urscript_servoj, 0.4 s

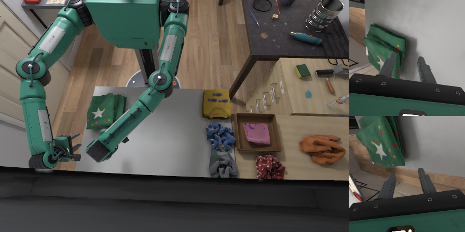R joints 93 15 -117 38 -53 111 -71, 690 -231 140, -60 3 -80, 80 3 -60, 48. L joints 85 -5 -92 36 115 -107 -39, 648 -50 137, -55 -8 -83, 82 10 -56, 46. Torso joints 596. Base. Camera 866 278 970, -37 -3 -93, -5 100 -1
servoj([1.6266, 0.2653, -2.0433, 0.6621, -0.9317, 1.9299, -1.2363]) # right
rq_move(144) # right
servoj([1.4922, -0.0895, -1.6083, 0.6205, 2.0088, -1.8677, -0.6861]) # left
rq_move(148) # left
set_torso([0.596])
set_base([0.000, 0.000, 0.0000])

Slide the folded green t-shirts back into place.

servoj([1.5605, 0.2782, -2.0583, 0.7169, -0.9332, 1.9911, -1.2659]) # right
rq_move(137) # right
servoj([1.3952, -0.1781, -1.5587, 0.4696, 2.0681, -1.9178, -0.6757]) # left
set_base([0.000, 0.000, -0.0005])
